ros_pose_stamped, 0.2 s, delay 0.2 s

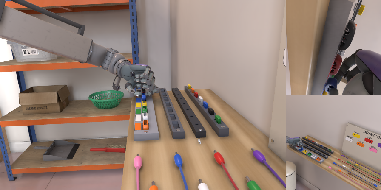R 598 365 28, 21 -90 -39, 97 23 0, 0, tips 16 37 103, 19 59 104, 7 32 71, -8 29 64, -17 31 57. Base. Camera 740 -242 212, -22 94 -28, 98 21 -5
pose: {position: {x: 0.5982, y: 0.3655, z: 0.0282}, orientation: {x: 0.517, y: 0.653, z: -0.345, w: 0.434}}
gripper: {position: 0.0000}
thumb: {thumb_x: 0.0162, thumb_y: 0.0368, thumb_z: 0.1033}
index: {index_x: 0.0194, index_y: 0.0585, index_z: 0.1040}
middle: {middle_x: 0.0073, middle_y: 0.0321, middle_z: 0.0707}
ring: {ring_x: -0.0078, ring_y: 0.0288, ring_z: 0.0643}
little: {little_x: -0.0172, little_y: 0.0308, little_z: 0.0570}
base: {forward: 0.0000, left: 0.0000, turn_left: 0.000}

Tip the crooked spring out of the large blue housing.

pose: {position: {x: 0.5978, y: 0.3657, z: 0.0292}, orientation: {x: 0.517, y: 0.653, z: -0.345, w: 0.434}}
thumb: {thumb_x: 0.0177, thumb_y: 0.0384, thumb_z: 0.1021}
index: {index_x: 0.0195, index_y: 0.0539, index_z: 0.1016}
middle: {middle_x: 0.0073, middle_y: 0.0321, middle_z: 0.0701}
ring: {ring_x: -0.0081, ring_y: 0.0287, ring_z: 0.0634}
little: {little_x: -0.0163, little_y: 0.0310, little_z: 0.0574}
base: {forward: 0.0001, left: 0.0000, turn_left: 0.000}
